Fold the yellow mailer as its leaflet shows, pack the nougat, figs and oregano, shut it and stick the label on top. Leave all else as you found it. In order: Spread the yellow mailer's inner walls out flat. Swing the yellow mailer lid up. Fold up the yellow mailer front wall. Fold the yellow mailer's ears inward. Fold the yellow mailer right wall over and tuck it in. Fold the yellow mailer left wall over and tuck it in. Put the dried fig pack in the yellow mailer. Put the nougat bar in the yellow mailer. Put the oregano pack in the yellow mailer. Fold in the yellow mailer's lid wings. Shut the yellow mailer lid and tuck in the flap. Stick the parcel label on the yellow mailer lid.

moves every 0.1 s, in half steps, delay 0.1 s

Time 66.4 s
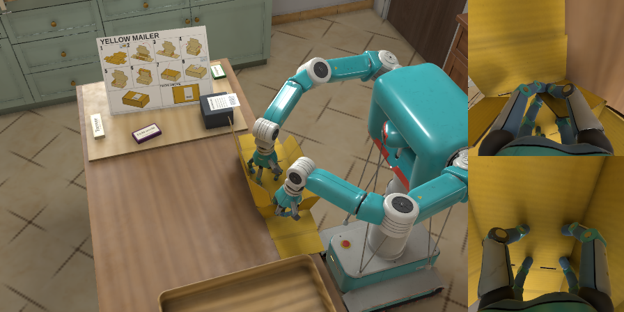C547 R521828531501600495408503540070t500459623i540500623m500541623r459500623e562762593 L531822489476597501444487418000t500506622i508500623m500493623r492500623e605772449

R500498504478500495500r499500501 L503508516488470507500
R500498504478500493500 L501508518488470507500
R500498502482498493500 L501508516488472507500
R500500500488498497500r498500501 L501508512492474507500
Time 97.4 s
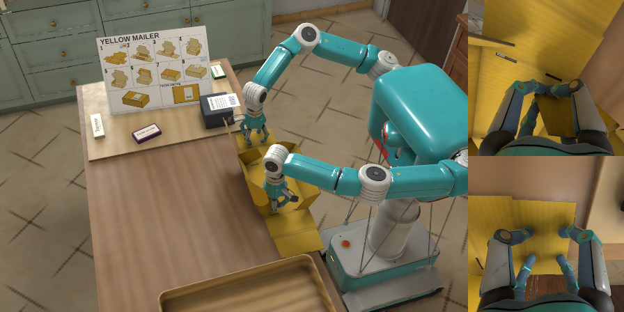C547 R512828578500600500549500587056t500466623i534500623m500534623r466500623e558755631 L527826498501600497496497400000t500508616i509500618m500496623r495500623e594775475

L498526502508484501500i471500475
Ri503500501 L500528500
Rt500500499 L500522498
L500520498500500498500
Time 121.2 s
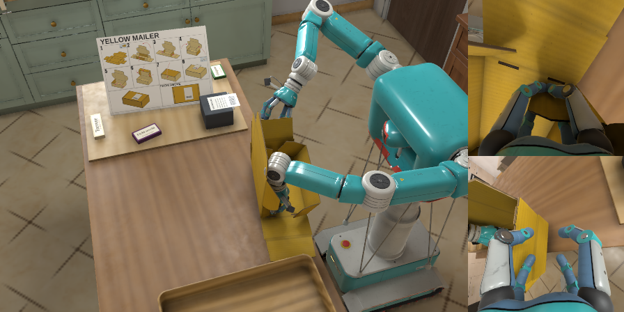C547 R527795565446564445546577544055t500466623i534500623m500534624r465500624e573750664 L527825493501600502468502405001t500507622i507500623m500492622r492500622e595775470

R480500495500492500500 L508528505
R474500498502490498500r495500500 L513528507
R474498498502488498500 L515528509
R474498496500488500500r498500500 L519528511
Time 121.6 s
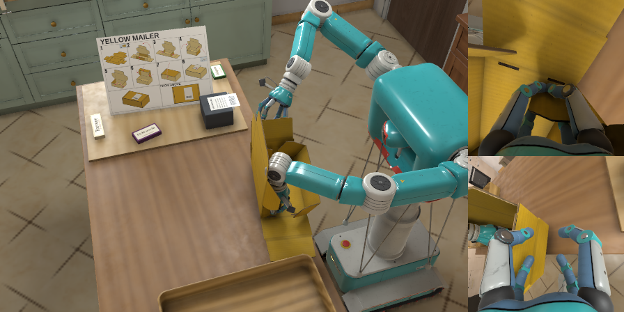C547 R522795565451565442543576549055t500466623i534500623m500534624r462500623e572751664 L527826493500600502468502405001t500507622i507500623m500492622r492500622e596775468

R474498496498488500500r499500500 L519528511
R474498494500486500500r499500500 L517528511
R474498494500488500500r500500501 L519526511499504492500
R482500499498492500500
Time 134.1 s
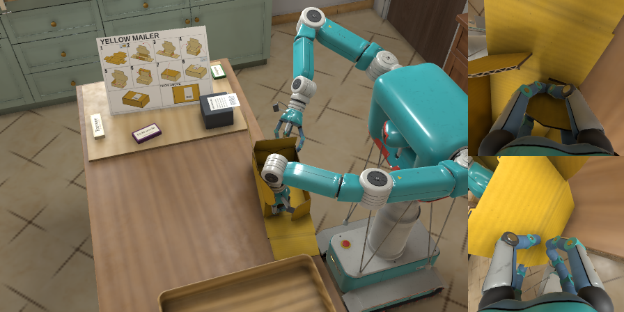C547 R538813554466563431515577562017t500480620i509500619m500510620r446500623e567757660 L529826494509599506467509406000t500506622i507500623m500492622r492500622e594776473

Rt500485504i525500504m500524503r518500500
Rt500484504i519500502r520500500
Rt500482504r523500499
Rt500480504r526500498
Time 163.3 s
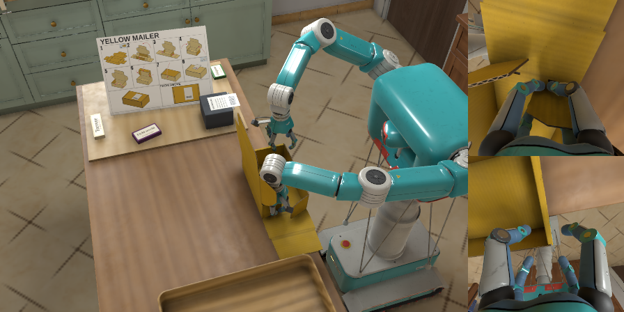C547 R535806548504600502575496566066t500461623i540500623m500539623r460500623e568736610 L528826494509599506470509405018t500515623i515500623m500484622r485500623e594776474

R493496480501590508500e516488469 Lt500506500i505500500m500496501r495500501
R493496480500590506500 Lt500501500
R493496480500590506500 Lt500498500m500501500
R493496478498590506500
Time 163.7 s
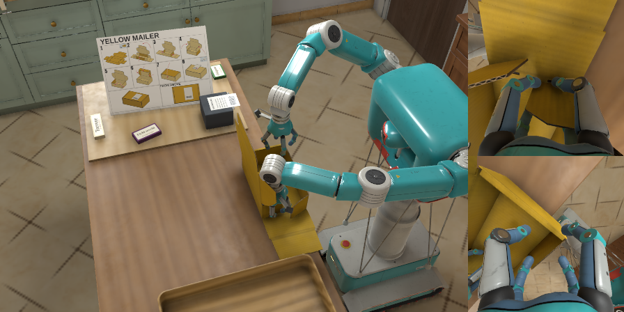C547 R533805544501600501599499512066t500461623i540500623m500539623r460500623e571734605 L528826494509599506470509405028t500521623i520500623m500479623r480500623e594776475

R493498478496586506500 L500496500
R490500475498576506500e502510472
R484520463500548502500
R477546457500516498500 L502498500500498500500
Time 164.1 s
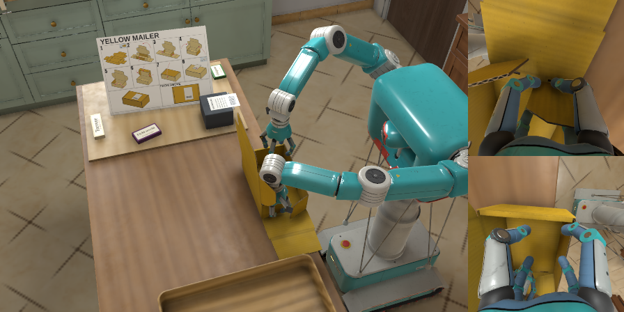C547 R530807537497600500588503452066t500461623i540500623m500539623r460500623e572737595 L528825494509599506469508405026t500520623i520500623m500480623r480500623e594776475

R484568471 L500498500
R497578490 L500494502500500502500
R502568502 L508474503497500510500
R502554502500500500500 L514452503493502520500
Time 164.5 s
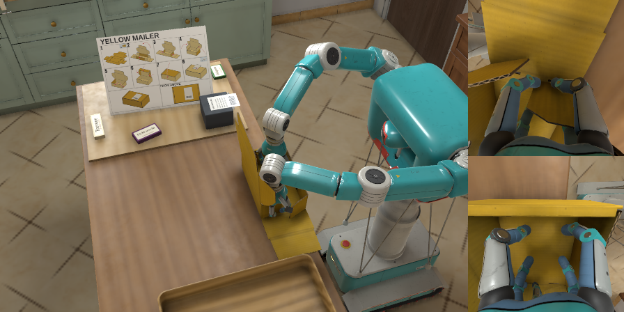C547 R528821533498600500587501451066t500461623i540500623m500539623r460500623e569745591 L527825494507600506470508405026t500520623i520500623m500480623r480500623e594776475

R502540500 L524436502490512529500
R502530502 L532430504488526535500
R502518502 L540434501487526539500
R502518502 L548442497485518543500e549472423
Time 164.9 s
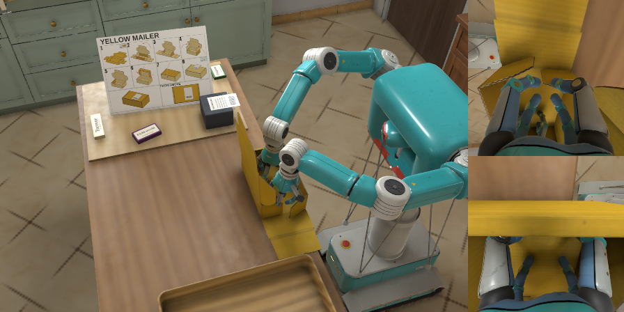C547 R527828533498600500587501451066t500461623i540500623m500539622r460500623e567750590 L534809494479598497457488410026t500520623i520500623m500480623r480500623e603765454

L554450494485508545500e555476426
L558454492485502547500e556474436
Rm500501502r500500501 L544468495488502535500e541478459
hold
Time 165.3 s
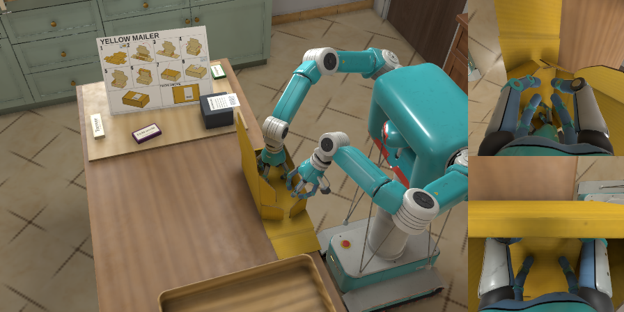C547 R527828533499600499587501451066t500461623i540500622m500539622r460500623e567750590 L544800492449585489462465414026t500520623i520500623m500480623r480500623e615760440

L502498502500500502500
hold
Ri500500502
Rm500501502
L492500497490512501500
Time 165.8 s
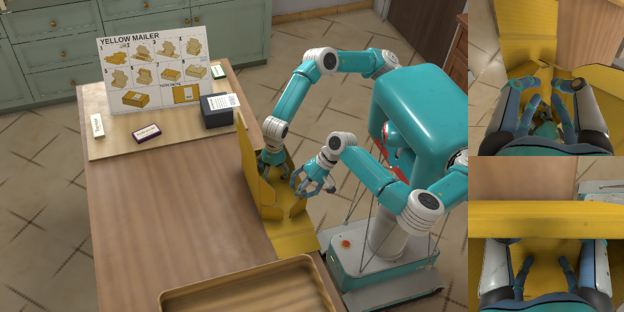C547 R527828533499600499587501451066t500461623i540500623m500539623r461500623e567750590 L545800492448585489462465414026t500520623i520500623m500480623r480500623e615760440

R504518502502498502500 L480500493476528504500
Ri500500501r499500500 L471500492468536506500
L471502492464538506500
R506518502500498502500 L473502492462538507500
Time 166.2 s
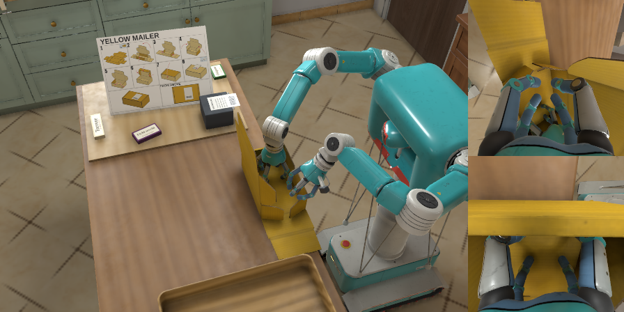C547 R527828533499600499587501452065t500461623i540500623m500539623r460500623e567750590 L540800491442580485447449432026t500520623i520500623m500480623r480500623e614759441

R506518504500496502500m500502502 L473502492462538505500
L471502490464536504500
R506518504m500503501 L471502486468530504500
R506518504502498500500 L469500480478520503500
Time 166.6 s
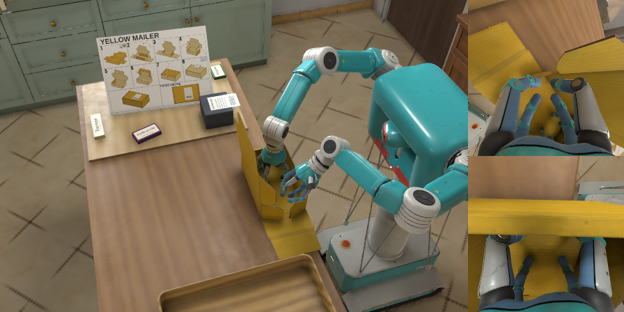C547 R528828533498600499588501453065t500461623i540500623m500538623r460500623e567749590 L533801488434573481435432466026t500520623i520500623m500480623r480500623e613759442

L466498470490508501500
Rm500504501 L462498466
R506518504 L458500471500500500500
L456504475496506496500e491502511
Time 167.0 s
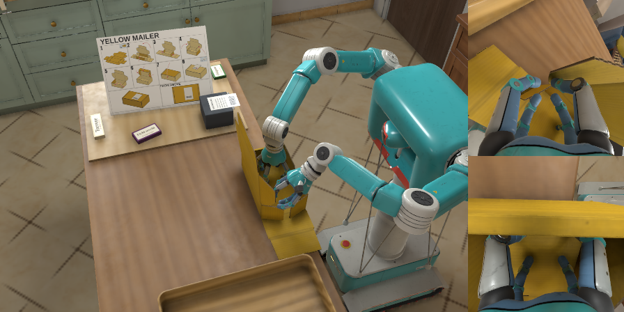C547 R528828533499600499588501453065t500461623i540500623m500539623r460500623e567750590 L525801482433571479433430475026t500519622i520500623m500480623r480500623e612761442

Rm500505501 L454512475489516491500t500501501
L458514479485532485500t500502501
L465516484485548479500
Rr501500500 L467512488489556479500t500502501
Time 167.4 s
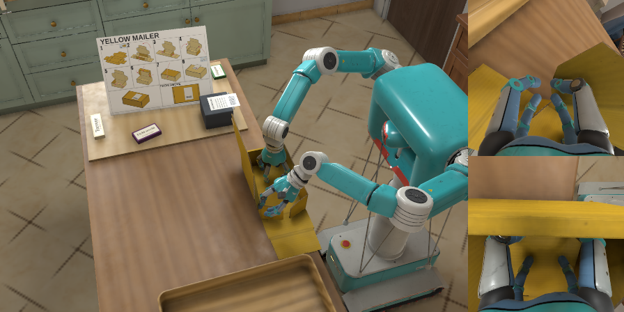C547 R528828533499600499588501453065t500461623i539500623m500539623r460500623e567750590 L516804477436576485424435494025t500519623i520500623m500480623r480500623e610763445

L470510494497558484500t500502501
Rm500506502 L478508499501542490500t500503501
Ri501500501 L490502501500520496500
hold
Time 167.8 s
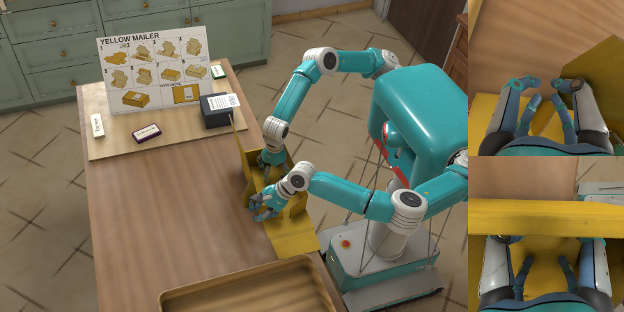C547 R528828533499600499588501453065t500461623i539500623m500539623r460500623e567750590 L511806476443582505421443522026t500519623i520500623m500480623r480500623e608766446

Lt500502501
Rm500507501 L508494501500484504500
L524486502499460508500
L541478507501448508500t500502501
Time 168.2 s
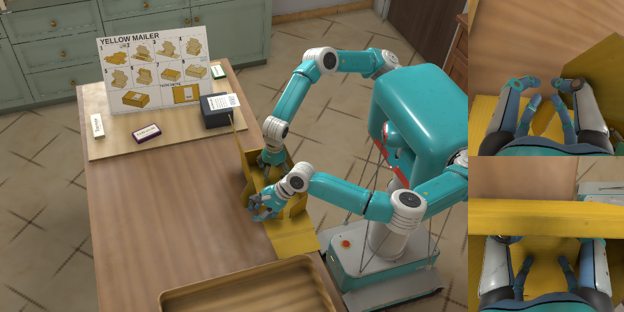C547 R528828533499600499588501453065t500461623i539500623m500539623r460500623e567750590 L512806476441581500420442516027t500520623i520500623m500480623r480500623e609764445

L551474517506448506500
Ri502500501m500508501 L560476522512456495500
L566480528517468483500t500501500
L564488524518480471500t500499499
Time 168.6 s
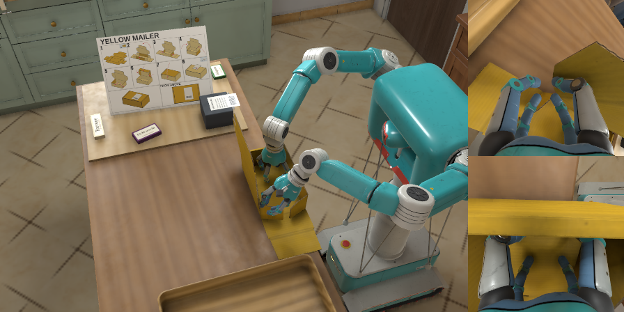C547 R528828533499600499588501453065t500461623i539500623m500539623r460500623e567750590 L524801480445582484420443484028t500522624i520500623m500480623r480500623e612758445

L553500515515490461500t500498499
L545506507515496455500
Rm500509502 L540508505515498453500
L530506502512500463500
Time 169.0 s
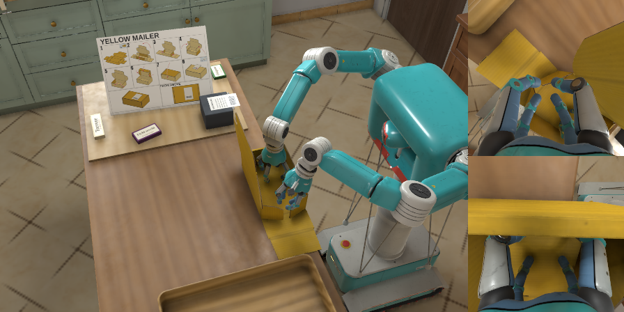C547 R528828533499600499588501453065t500461623i539500623m500539623r460500623e567750590 L536802483472596491408471472027t500520623i520500623m500480623r480500623e610758447

hold
L502500500
Ri503500501
L500498500
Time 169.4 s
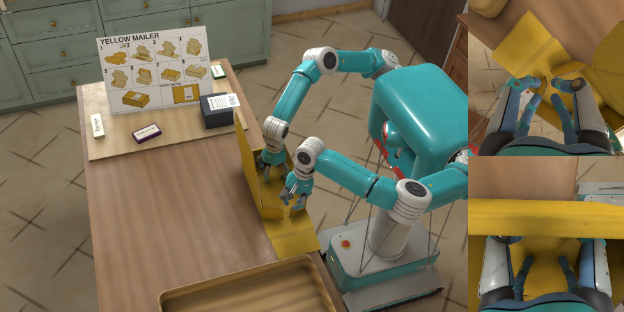C547 R528828533499600499588501453065t500461623i539500623m500539623r460500623e567750590 L539803483484599495406483472027t500520623i520500623m500480623r480500623e609758448

Rm500510502
Rr500500499
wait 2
Rm500511501r499500500 L496520498504502496500t500505500i505500500m500495500r495500500
Rr500500501 L492542499510502493500t500513500i513500500m500487500r487500500
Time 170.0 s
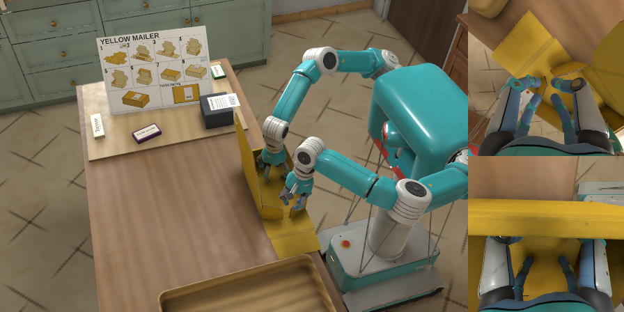C547 R528828533499600499588501453065t500461623i539500623m500539623r460500622e567750590 L539804483485599496405484472028t500521623i521500623m500479623r479500623e609759448

L490552499512502493500t500521500i521500500m500479500r479500500
Ri504500501 L490548501510504493500t500525500i526500500m500474500r474500500
L490542507506504496500t500524500i525500500m500475500r475500500
L493534511504502498500
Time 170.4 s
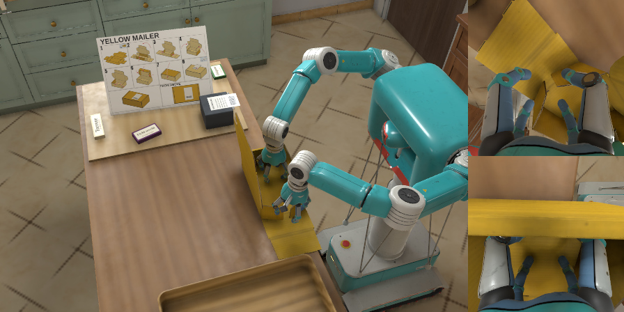C547 R528828533499600499588501453065t500461623i539500623m500539623r460500623e567750590 L537815484490599503404491473081t500548624i546500624m500454624r454500624e606766448

Rm500512502 L493522518
L494512524r496500499
L492504531
L492500533
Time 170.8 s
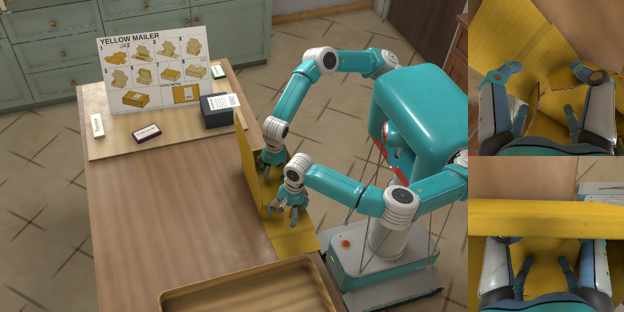C547 R528828533499600499588501453065t500461623i539500623m500539623r460500623e567750590 L535819489490599504404492474098t500556623i555500623m500445623r445500623e604768451

L492498531
L492498529
Rm500513502 L492498529
L492498531
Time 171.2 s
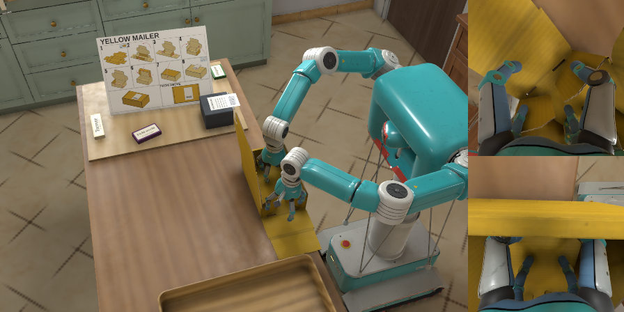C547 R528828533499600499588501453065t500461623i539500623m500539623r460500623e567750590 L534819494490599504404492473097t500556623i555500623m500445623r444500623e601768456

Ri505500502 L494498530
L494496528t500501499m500498499
L494496524
Rm500514501 L494498524m500497499
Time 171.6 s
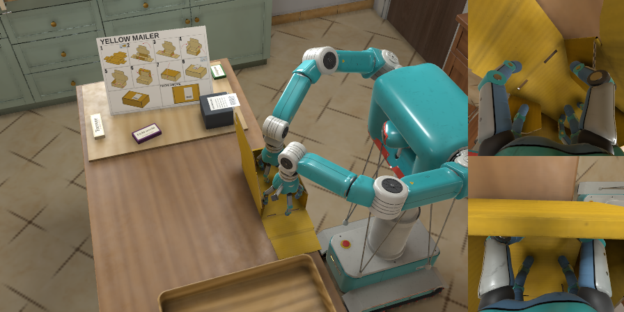C547 R528828533499600499588501453065t500461623i539500623m500539623r460500623e567750590 L532819500490599504404492474096t500555623i555500623m500446623r444500623e599768461

Ri505500501 L495498520
L495498516
L497498512m500498500
L497498512t500502500m500498500
